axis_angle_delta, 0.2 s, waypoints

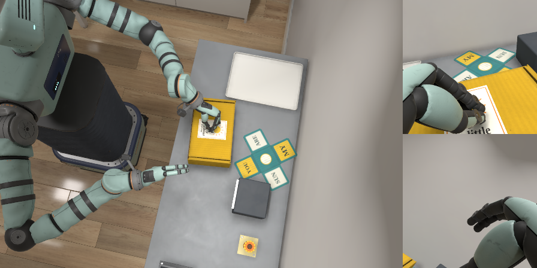R 567 -234 181, 71 40 -58, 60 7 79, 70, tips 13 -2 105, 17 81 105, 4 81 105. L 642 -60 104, 16 -55 -82, -96 -28 0, 0, tips 12 -34 104, 18 -42 105, 4 -41 105. Base. Camera 684 -408 1280, -6 27 -96, 98 21 0

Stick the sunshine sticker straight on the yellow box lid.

right position: -0.2 -2.0 0.7; rotation: -0.14 0.99 0.00 1.1; thumb: 0.0 0.1 0.0; index: 0.0 0.0 0.0; middle: 0.0 0.0 0.0
left position: -1.5 -0.2 0.9; thumb: 0.0 -0.3 -0.1; index: 0.0 0.3 -0.1; middle: 0.0 0.0 0.0
base: 0.0 0.0 0.0
